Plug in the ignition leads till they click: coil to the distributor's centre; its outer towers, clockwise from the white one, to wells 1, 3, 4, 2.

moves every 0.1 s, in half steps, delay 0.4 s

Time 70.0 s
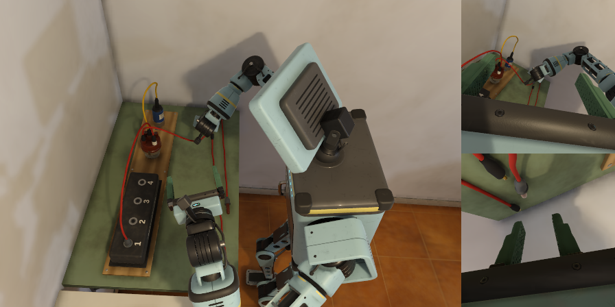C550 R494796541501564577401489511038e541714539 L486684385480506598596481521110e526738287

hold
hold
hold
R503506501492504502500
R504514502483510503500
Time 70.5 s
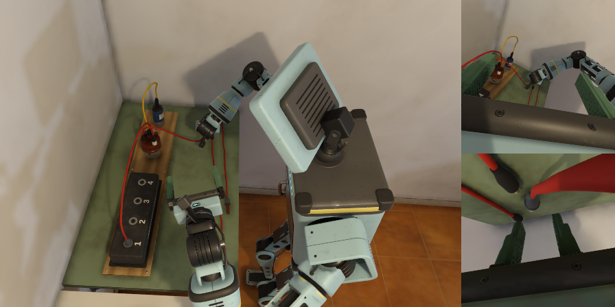C550 R496805546504565575400501505038e543721540 L486684385480506598596481521110e526738287

R504524507476514503500
R502530508476512503500
R503530510485508502500
R502530508
R500526507498500501500
R500518507
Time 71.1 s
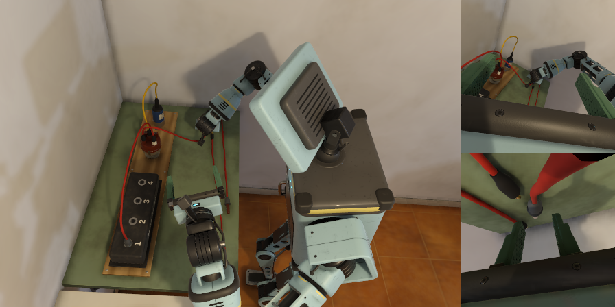C550 R497808546507574567401500511038e546721541 L487684385480506598596481521110e526738287

hold
hold
R500500500500500500462
hold
hold
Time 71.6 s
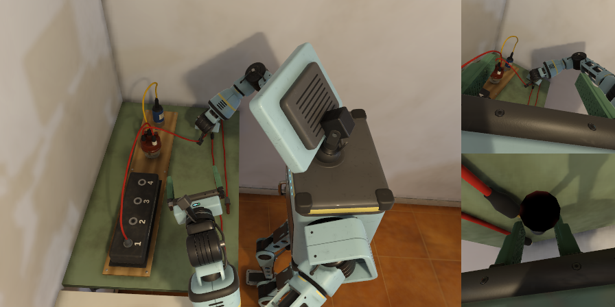C550 R497815548509578562401500515038e546724541 L486684385480506598596481521110e526738287

hold
hold
hold
hold
R498484497502502503500
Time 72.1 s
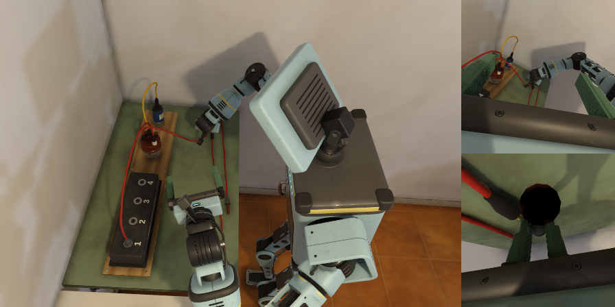C550 R497816548509578562401500515018e546724541 L486684385480506598596481521110e526738287

R495466489502502508500
R487450463505506520500
R476440437511510533500
R466440413511512545500e478490490
R460446396509512553500e462496479
R459450389504512556500e456504473
